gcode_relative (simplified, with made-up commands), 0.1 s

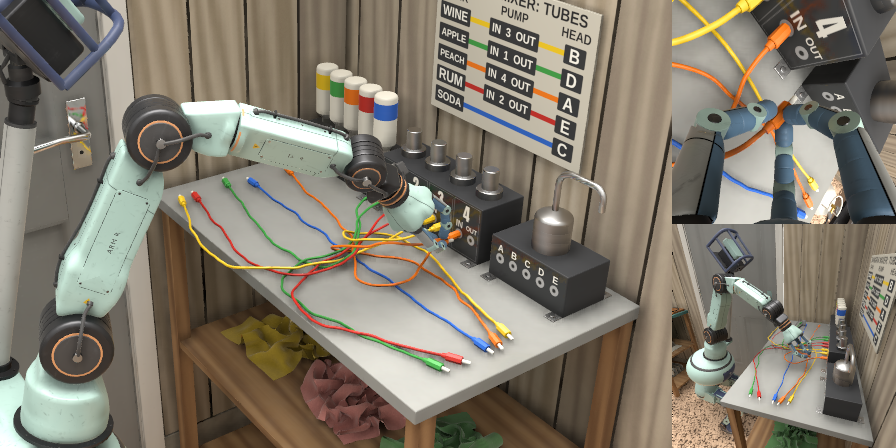R 629 -165 86, 66 -7 -74, 27 -91 33, 9, tips 0 -16 146, 7 4 143, -11 7 146. Base. Camera -453 -1343 975, 51 71 -48, 82 -58 1

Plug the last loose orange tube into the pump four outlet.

G91 G1 X10.9 Y3.3 Z-7.6 A-0.1 B-0.8 C2.4 S0.0
